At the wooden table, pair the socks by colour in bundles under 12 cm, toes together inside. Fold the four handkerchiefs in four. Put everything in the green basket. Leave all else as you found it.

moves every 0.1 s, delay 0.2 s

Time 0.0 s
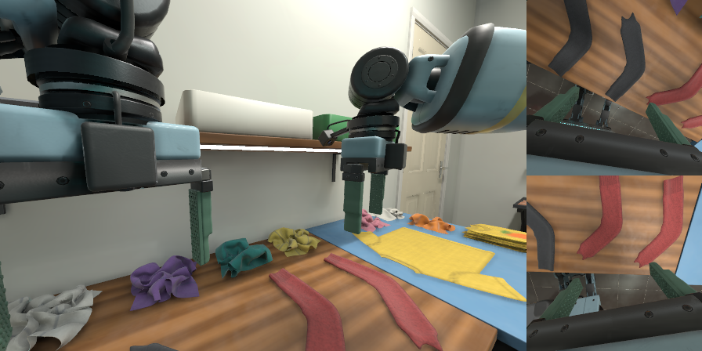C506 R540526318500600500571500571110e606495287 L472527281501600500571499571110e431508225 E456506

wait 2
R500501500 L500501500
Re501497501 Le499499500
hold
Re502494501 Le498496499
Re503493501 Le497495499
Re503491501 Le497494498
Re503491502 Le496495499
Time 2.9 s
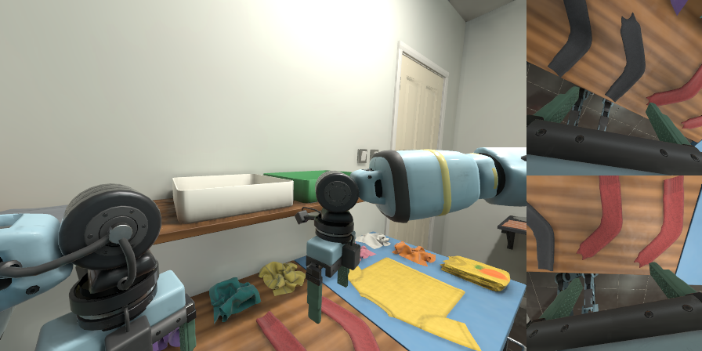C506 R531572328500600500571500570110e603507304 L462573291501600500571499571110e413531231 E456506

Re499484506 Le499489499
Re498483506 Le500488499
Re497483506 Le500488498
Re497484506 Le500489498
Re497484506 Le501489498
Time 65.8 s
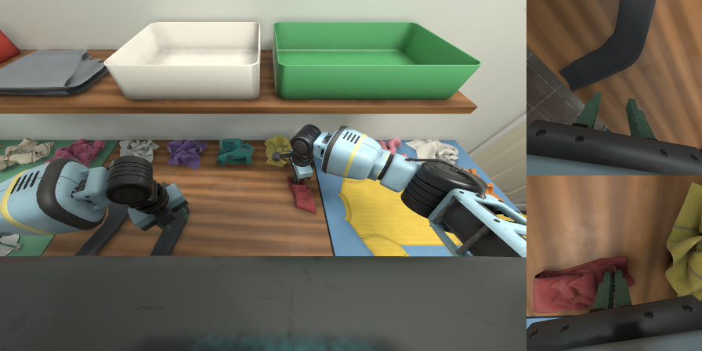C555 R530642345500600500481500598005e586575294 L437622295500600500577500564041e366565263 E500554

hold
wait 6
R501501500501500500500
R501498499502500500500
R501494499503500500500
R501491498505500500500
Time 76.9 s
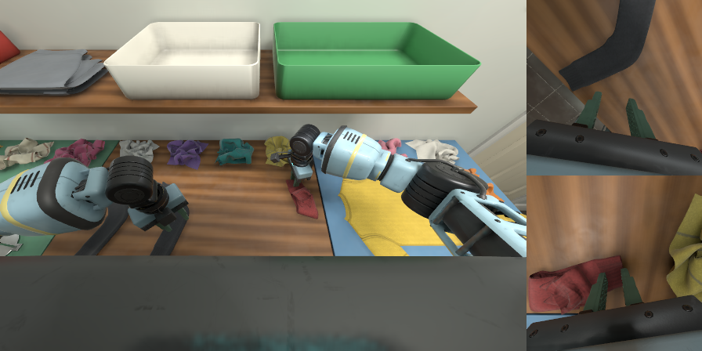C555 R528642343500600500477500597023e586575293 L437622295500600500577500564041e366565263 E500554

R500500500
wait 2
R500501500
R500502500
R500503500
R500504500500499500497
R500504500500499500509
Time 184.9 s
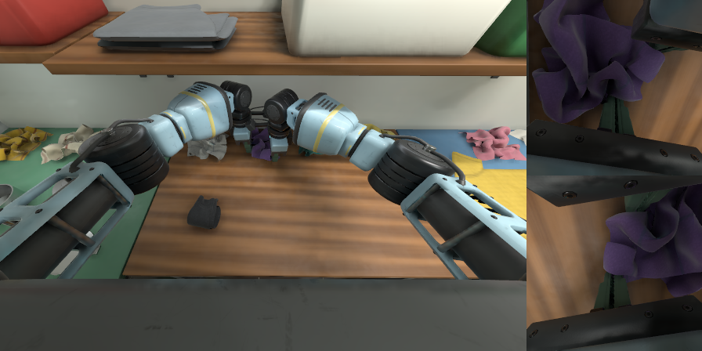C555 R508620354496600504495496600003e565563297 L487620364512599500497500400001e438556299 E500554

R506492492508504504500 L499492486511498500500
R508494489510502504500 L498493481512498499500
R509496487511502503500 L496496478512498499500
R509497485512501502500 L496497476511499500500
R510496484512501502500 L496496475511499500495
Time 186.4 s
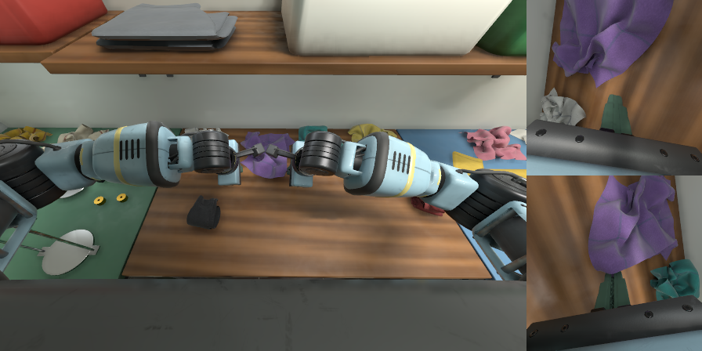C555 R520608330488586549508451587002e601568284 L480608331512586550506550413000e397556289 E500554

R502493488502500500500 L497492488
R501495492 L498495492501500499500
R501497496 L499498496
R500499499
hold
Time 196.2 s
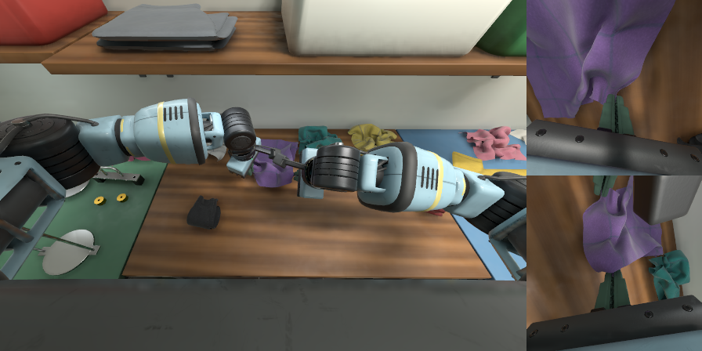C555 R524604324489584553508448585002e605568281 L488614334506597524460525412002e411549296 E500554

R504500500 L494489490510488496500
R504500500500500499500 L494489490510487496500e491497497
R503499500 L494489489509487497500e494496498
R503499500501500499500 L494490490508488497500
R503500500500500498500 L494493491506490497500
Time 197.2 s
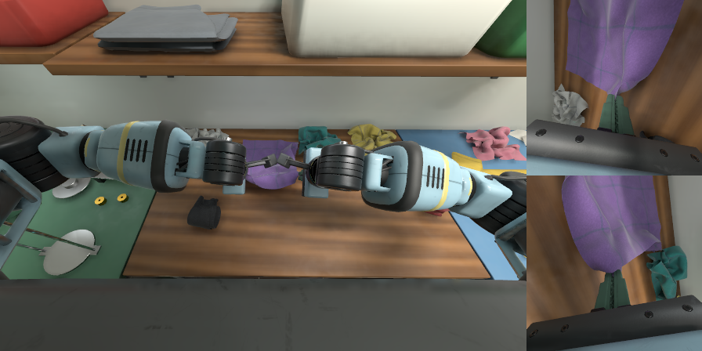C555 R527604324492585553506448585002e606567281 L482604325501585553499553415002e404549294 E500554

hold
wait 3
R500499499
hold
hold
hold
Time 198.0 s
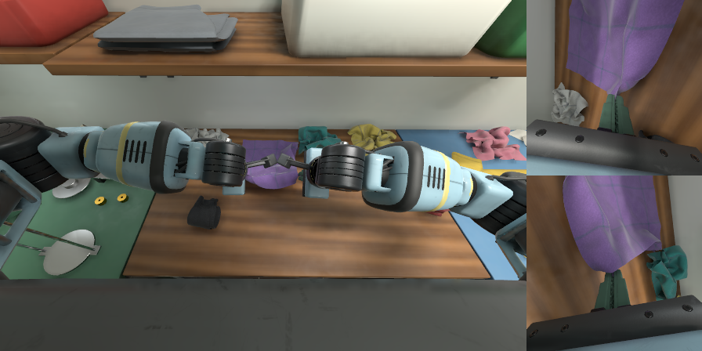C555 R527604323492585553506448585002e606567281 L482604325500585553499553415002e405549294 E500554

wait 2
B496500500
B485498499
B471496499
R500498497501500500500 B457495499
B448494498
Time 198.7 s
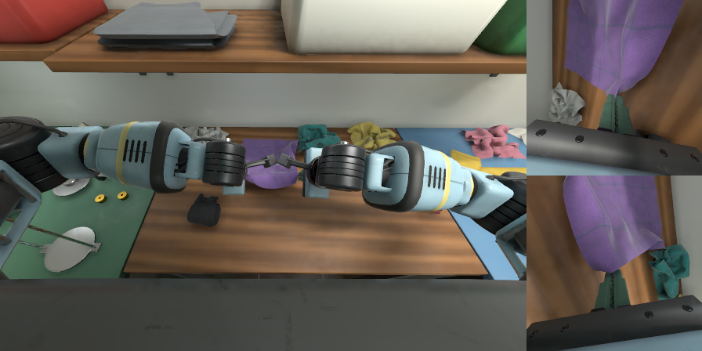C555 R527604323492585552506448585002e607567280 L482605325500585552499552415002e405549293 E500554

B443494497
B445494498
B452494498
B461495498
B475497499
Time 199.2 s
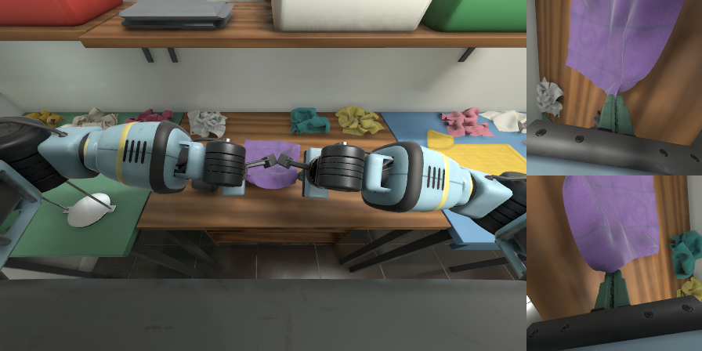C555 R527603324492584553506447585002e606567282 L482604325500585553499553415002e405549295 E500554

R500501502 B490499500
hold
hold
hold
hold
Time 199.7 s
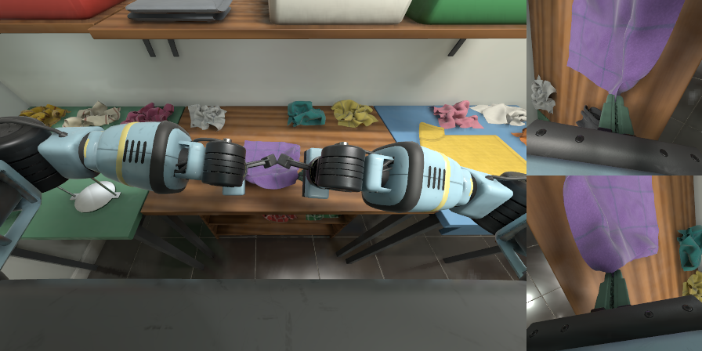C555 R527604323492585553506448585002e606567280 L482604325500585552499552415002e405549294 E500554

hold
hold
hold
hold
hold
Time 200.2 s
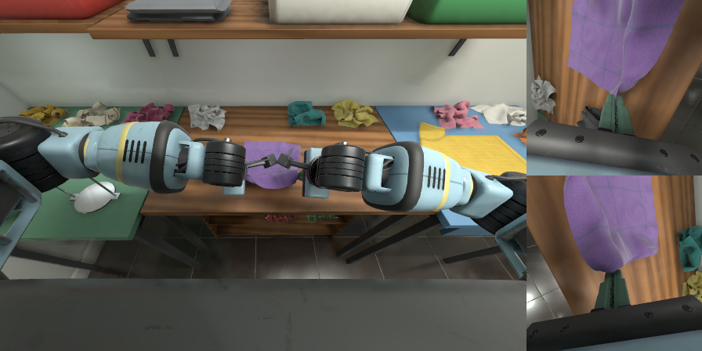C555 R527604323492584553506447585002e606567281 L482604325500585552499552415002e405549294 E500554

R498494500501500500500 L497494500501500499500
R496488501502500500500 L494488500502500499500
R494482502503500500500 L492481499503500498500
R494477503504500500500 L490476499504499498500
R493473503505500500500 L490472500505499498500
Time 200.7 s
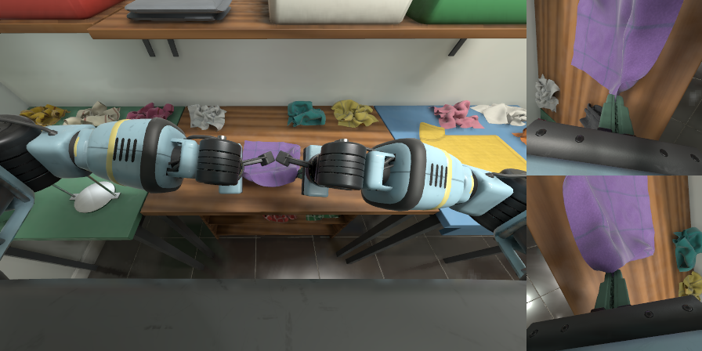C555 R525599324492583555506445583002e605565283 L480599325502584555500555416002e401547293 E500554

R494471502505500500500 L491470500506499497500
R495471502506500500500 L492469500506499497500
R497469502507500500500 L493468501506499498500e491483496
R499469502507501500500e497484506 L495469501507499498500e492483496
R500468502507501500500 L497468501507499497500e493485496
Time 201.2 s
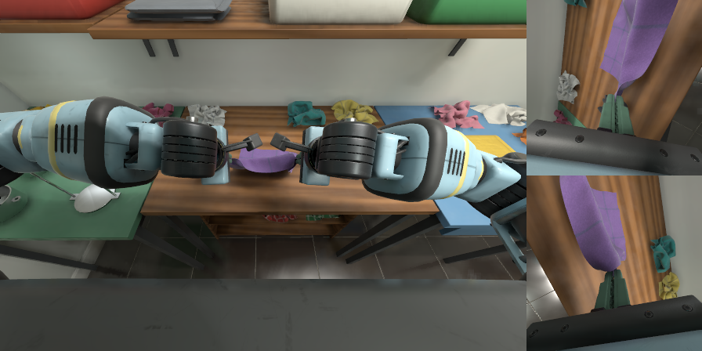C555 R522583325492577564506437577002e602559287 L475583325505577563504563423002e395539290 E500554

R500468502507501501500 L497468502507500498500
R501468501507501501500 L497467502508499498500
R502466501508501501500 L498466502509499498500
R502467502509501501500 L499467501509499498500
R502470502508501501500 L499470501508499498500
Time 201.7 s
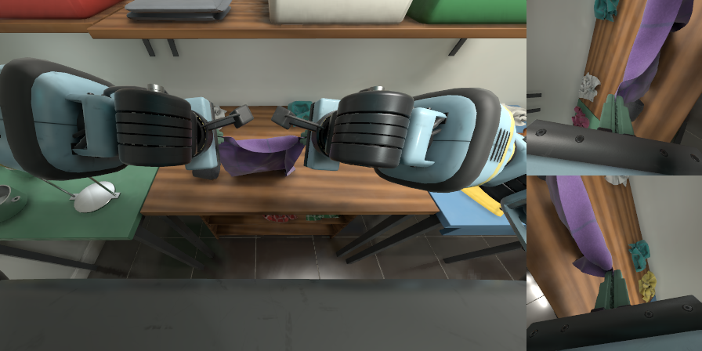C555 R523565326492567574508427567002e601551289 L473565326507567574509574433002e392532288 E500554

R503474501507501501500 L499474502507499498500
R503479501506501501500 L499480502506499499500e499488498
R503486501504501501500 L500486501504500500500
R502493501502500501500 L500493500502500500500
hold
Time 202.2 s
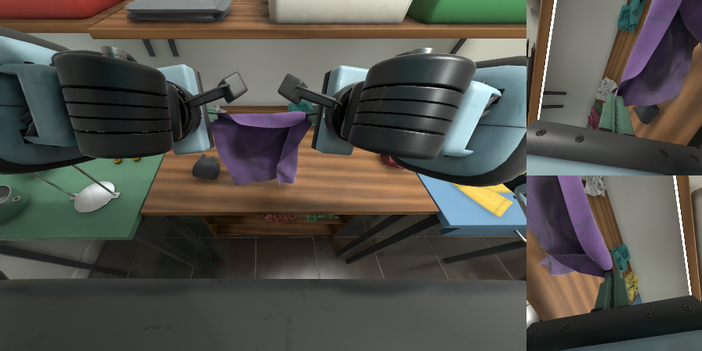C555 R524552326492557581511419558002e601546290 L473552326508557582511581442002e391526287 E500554

L500500500
hold
hold
hold
hold
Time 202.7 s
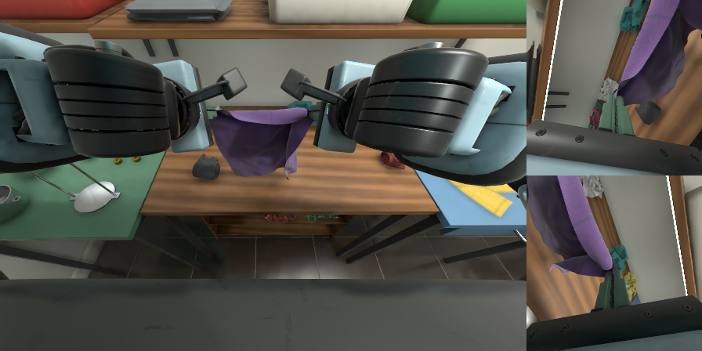C555 R524552327492557582511419558002e601546290 L473552326508557582511581443002e391526287 E500554

hold
hold
hold
hold
hold
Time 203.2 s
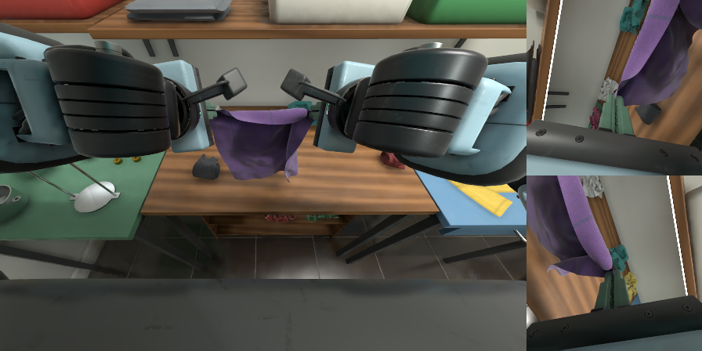C555 R524552327491557582511419558002e601546290 L473552326508557582511581443002e391526287 E500554

hold
hold
hold
hold
hold
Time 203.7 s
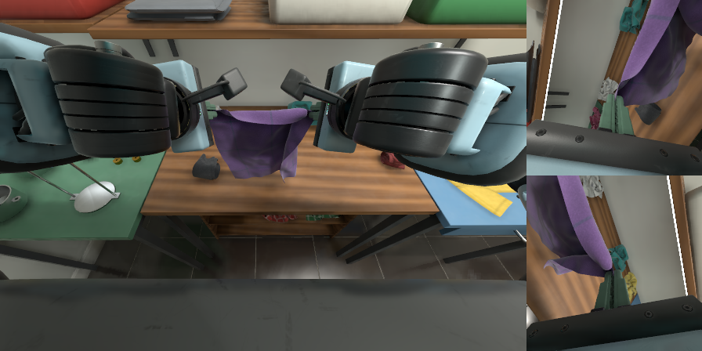C555 R524552327491557582511419558002e601546290 L473552326508557582511581443002e391526287 E500554

hold
hold
hold
hold
hold
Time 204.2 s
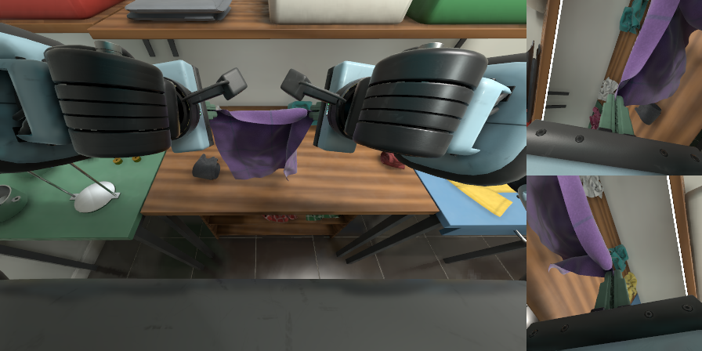C555 R524552327491557582511419558002e601546290 L473552326508557582511581443002e391526287 E500554

hold
hold
hold
hold
hold
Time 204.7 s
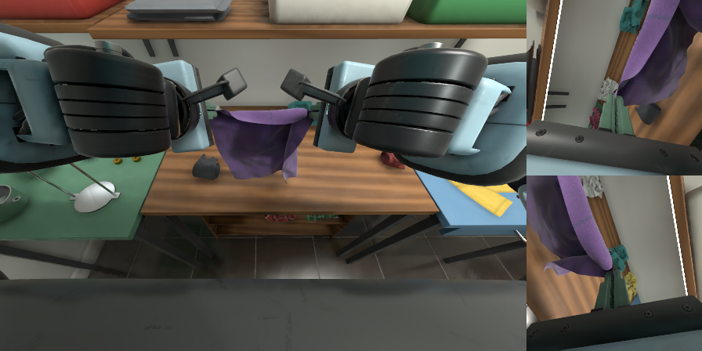C555 R524552327491557582511419558002e601546290 L473552326508557582511581443002e391526287 E500554

hold
hold
hold
hold
hold
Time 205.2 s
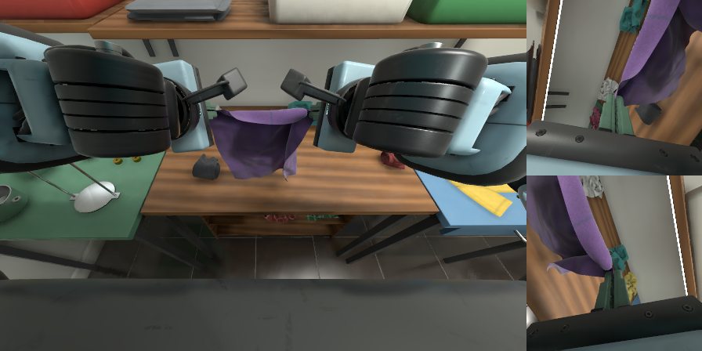C555 R524552327491557582511419558002e601546290 L473552326508557582511581443002e391526287 E500554

hold
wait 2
R500500499499500500500 L500500499499500500500
R501500498497500499500e501494500 L499500498497500500500
R502499497496500499500e502492500 L498500497495501500500
R502500496495499499500e503490499 L498500496494501500500
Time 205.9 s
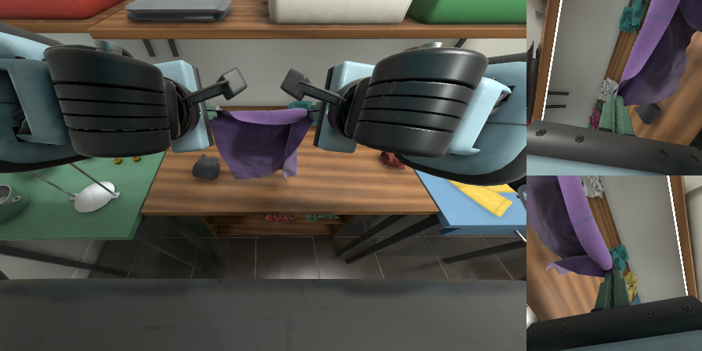C555 R524552326492558581511420559002e601545290 L473552326508558581511580442002e391526287 E500554

R502500495494499499500e504490499 L497500496494501501500
R503499495493499500500e504487497 L497499495494501501500
R503500495493499500500e503488497 L497500495493500501500
R503500495492499499500e503489498 L497500495492500501500
R503501495492499499500e503490498 L497501495492501501500
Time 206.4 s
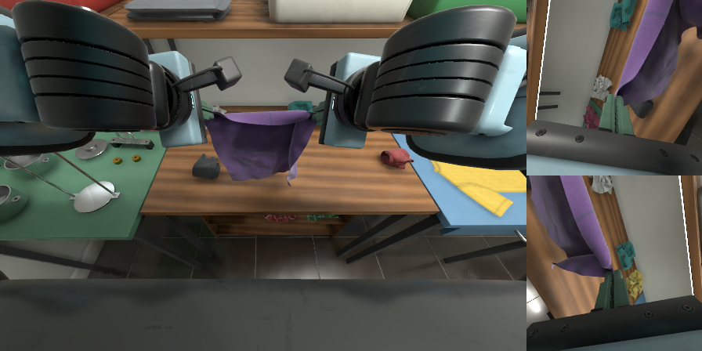C555 R526552324491567574509427567002e603539289 L471552324509567574509573433002e390524286 E500554

R503499495493500499500e503488498 L497499495493501501500
R502500495494500499500e503489498 L498500495494501500500
R502500496495499499500e504489497 L498500496495501500500
R502500497496499499500e504490497 L498500497496500501500
R502500498497500500500 L499500498497500501500
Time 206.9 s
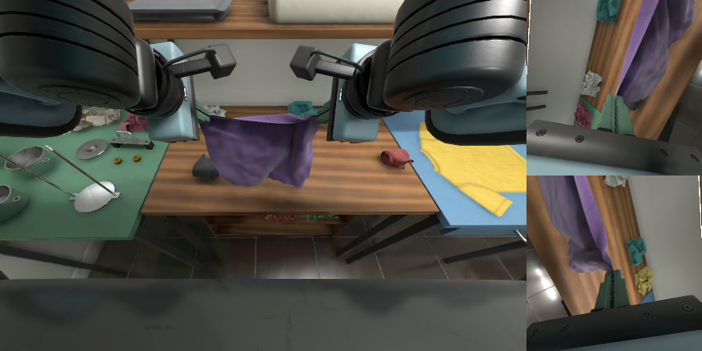C555 R527552321492576565507436576002e605533287 L470552321509576564507564424002e389523285 E500554

R501499499498500500500 L500499499498500500500
hold
R500500500 L499500500
hold
hold
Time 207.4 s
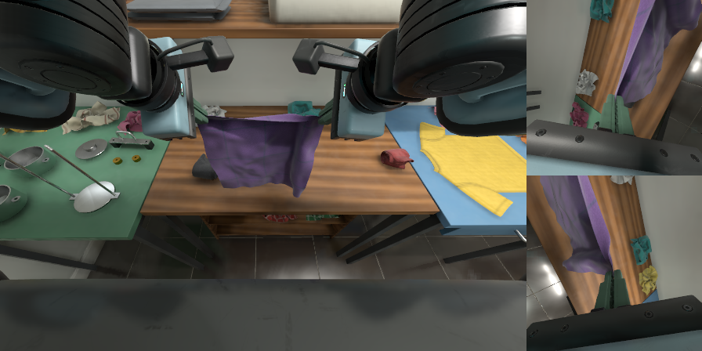C555 R527551320492579561506439579002e606531287 L470551320508579561507561421002e389523285 E500554

hold
hold
hold
hold
hold
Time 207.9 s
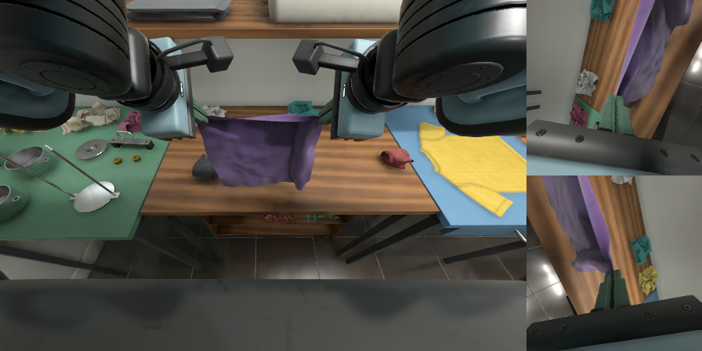C555 R527551320492578561506439579002e606531287 L470551320508579561507561421002e389523285 E500554

hold
hold
hold
hold
hold
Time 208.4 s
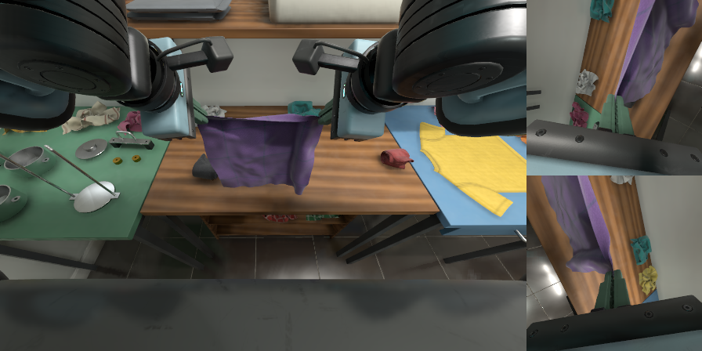C555 R527551320492578561506439579002e606531287 L470551320508579561507561421002e389523285 E500554

hold
hold
hold
hold
hold
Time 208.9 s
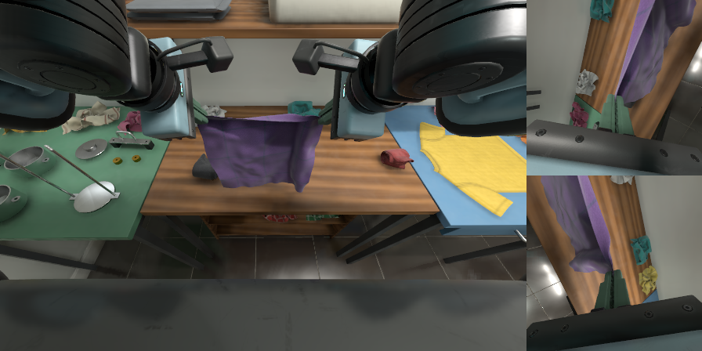C555 R527551320492578561506439579002e606531287 L470551320508579561507561421002e389523285 E500554

hold
hold
hold
hold
hold
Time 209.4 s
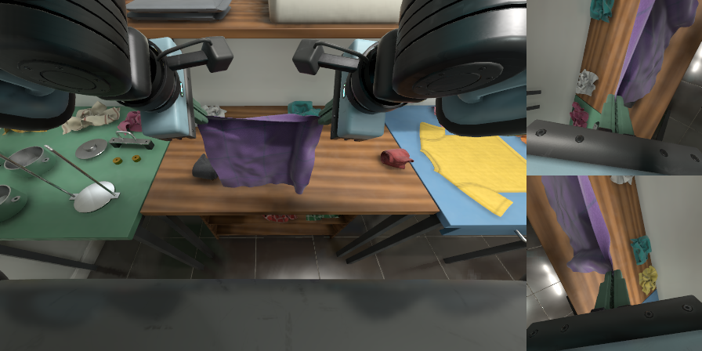C555 R527551320492578561506439579002e606531287 L470551320508579561507561421002e389523285 E500554

hold
hold
R501500494497500500500 L500501494496500500500
R501501487493500500500e501495499 L501501486492501500500
R501501481489499500500e502488497 L501500481490501500500
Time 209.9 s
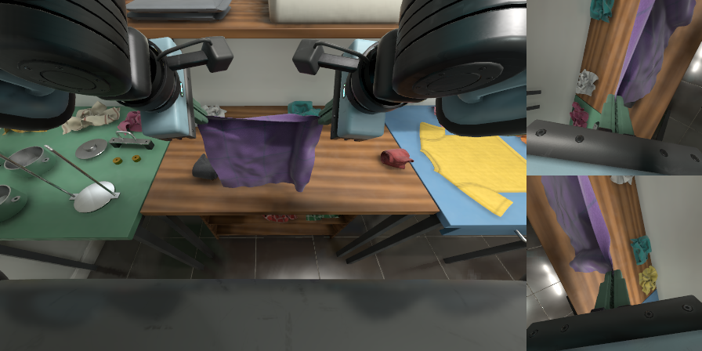C555 R527551320492579561506439579002e606531287 L470551320508579561507560421002e389523285 E500554

R502501477486499500500e503485496 L501501477487501500500
R502501476486499500500e503489497 L501502477486502501500
R501502478487499500500 L501502479487502501500
R500506482488499500500 L501506481489501500500
R500513485490499500500 L500513484490501500500
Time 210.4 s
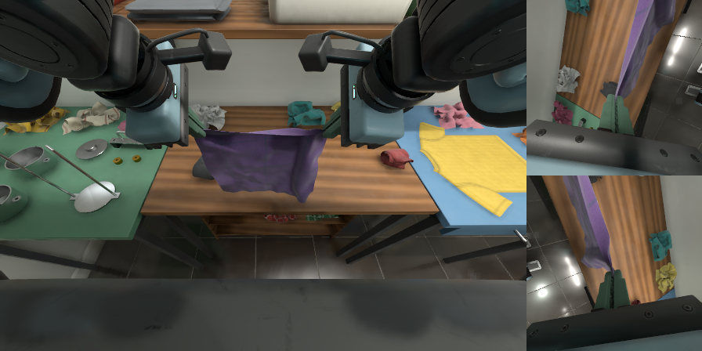C555 R528552309490590542505458591002e607526286 L470552309509590542504542409002e390522285 E500554

R500520487492499500500 L500520487491501500500
R500526488493499500500 L500526488492500500500
R500528492494499500500 L500528492495500500500
R501527495496499499500 L500528496496501500500
R501526498497500500500 L499526498497501500500
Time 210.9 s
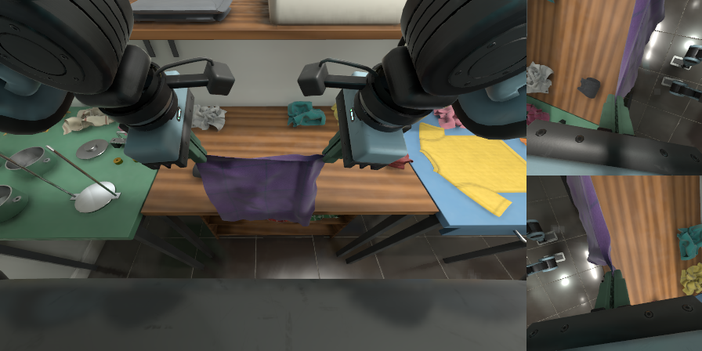C555 R528562301490596527503474596002e607533286 L470562301510596526503526404002e389528286 E500554

R500526499498500500500 L499525499498500500500
R500525500 L500525499
R500524500499500500500e503511498 L500525500499500500500
R500524500498500500500e503510498 L500525500
R500524500 L499524501499500500500
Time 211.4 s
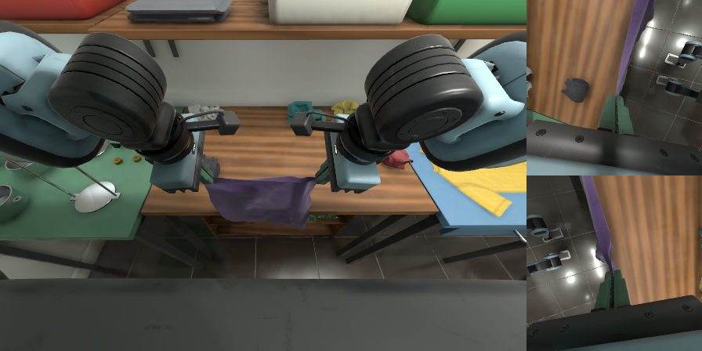C555 R528577300490597523502478597002e609541285 L470577300510597522503522403002e388537286 E500554

R501524501 L499523502e499509499
R501523503 L500522503
R501522508501500500500 L500522508501500500500
R500521513502500500500 L499522513502500500500
R500521517503500500500 L499521516502500501500
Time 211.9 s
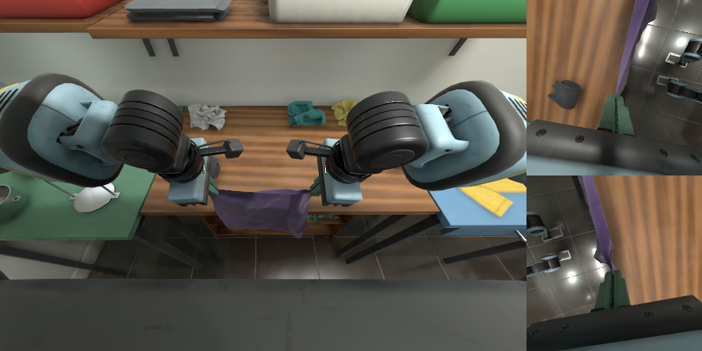C555 R528589301490597521502479598002e610547284 L470589301510597521502521402002e387543286 E500554

R501519519503500500500 L499518519503500501500
R501515520503500500500 L500515520503499500500
R500511520503501500500 L500512520503499500500
R500509522503500500500 L499509521503500500500
R500507523503500499500 L499507523503500500500
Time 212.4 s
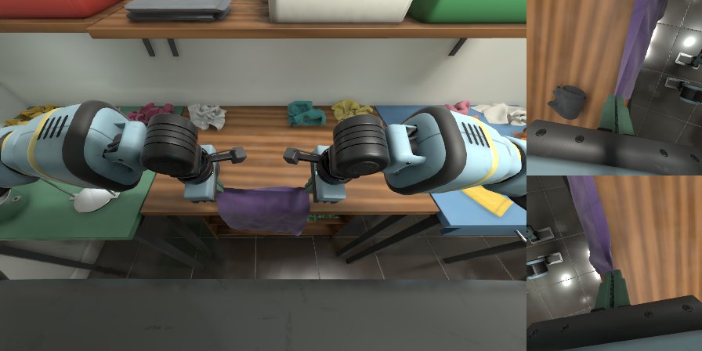C555 R528599311490596526503474597002e609553284 L470599311510596526503526403002e388548286 E500554

R500506525503500500500 L499506525503500500500
R500505526503500500500 L499505526503499500500e503500502
R501504526504501500500 L499504526503499500500e505498503
R501502526504501500500 L500502526504500500500
R500501524503500500500 L500501525504500500500
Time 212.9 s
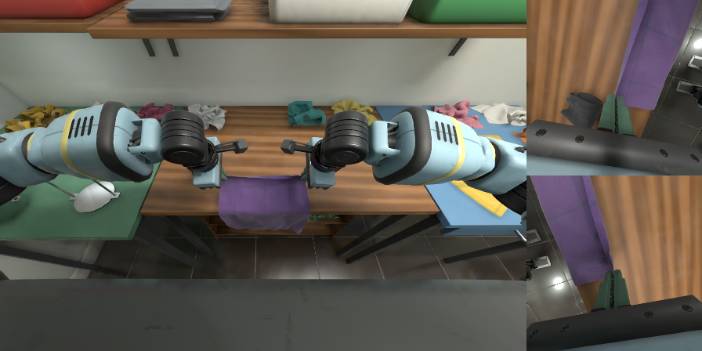C555 R528603325490595531503469595002e607554285 L470603324510595531504531405002e390549287 E500554

R500499523503500500500 L499499525503499500500
R500498522504501500500 L499498525503499500500
R500497522504501500500 L500498525503500500500
R501497521503500500500 L500498525504500500500
R501496520503500500500 L499497524
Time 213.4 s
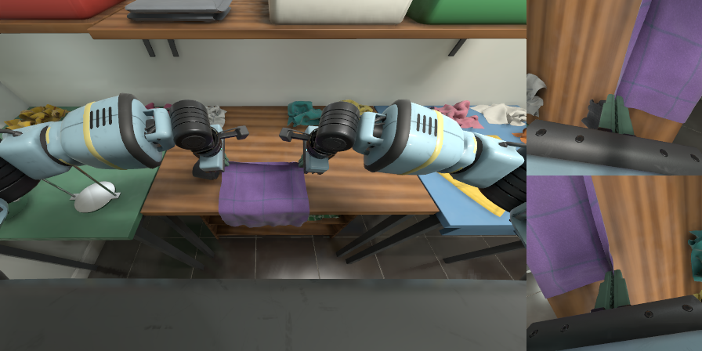C555 R528604337490592537504463593002e604555287 L470603338510593537504536407002e394550289 E500554

R500496517503501500500 L499496522503499501500
R500496514503501499500 L499495520503499501500
R501497510 L499496515502500500500
R501498507501500500500 L500497510502500500500e503497502
R501499504 Le501496501
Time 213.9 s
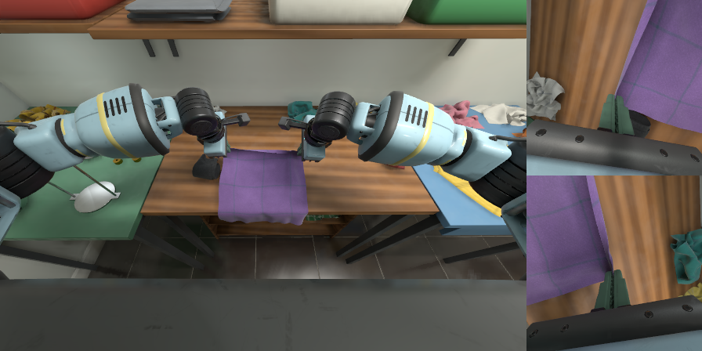C555 R528602347491590542504459591002e601554288 L470602350509591541505541409002e397549291 E500554

R501499501 L499499501
hold
hold
hold
hold
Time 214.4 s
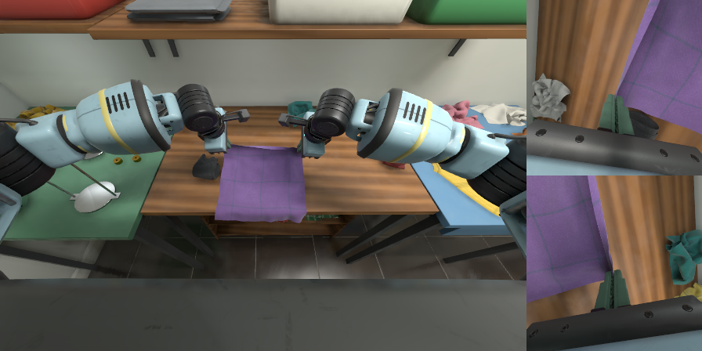C555 R528601349490590542504458591002e601554289 L470601352509590543505542410002e397549291 E500554

hold
hold
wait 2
R500501502501500500500 L500500502
R500501506 L500501505
R501501509501500499500 L499501508501500500500
